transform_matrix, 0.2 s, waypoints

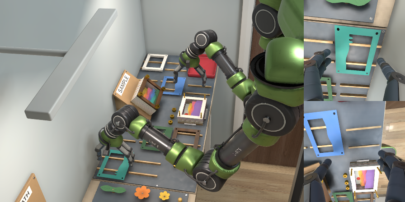R 408 -424 85, 0 1 -100, -100 -1 0, 113, tips 0 -66 146, 12 64 147, -12 64 147. L 618 44 37, 0 0 -100, 100 1 0, 113, tips 0 65 146, 12 -65 147, -12 -64 147. Base. Camera 158 946 1128, 24 -74 -63, -97 -24 -8
right matrix: 0.014 -1.000 0.000 0.408 -1.000 -0.014 0.007 -0.424 -0.007 0.000 -1.000 0.085; gripper: 0.113; thumb: 0.000 -0.066 0.146; index: 0.012 0.064 0.147; middle: -0.012 0.064 0.147
left matrix: -0.014 1.000 -0.004 0.618 1.000 0.014 0.000 0.044 0.000 -0.004 -1.000 0.037; gripper: 0.113; thumb: 0.000 0.065 0.146; index: 0.012 -0.065 0.147; middle: -0.012 -0.064 0.147
base: 0.000 0.000 0.000

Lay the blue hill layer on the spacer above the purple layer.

right matrix: 0.014 -1.000 0.001 0.450 -1.000 -0.014 0.000 -0.465 0.000 -0.001 -1.000 0.071
left matrix: -0.014 1.000 -0.002 0.619 1.000 0.014 -0.001 0.044 -0.001 -0.002 -1.000 0.038; index: 0.012 -0.064 0.147
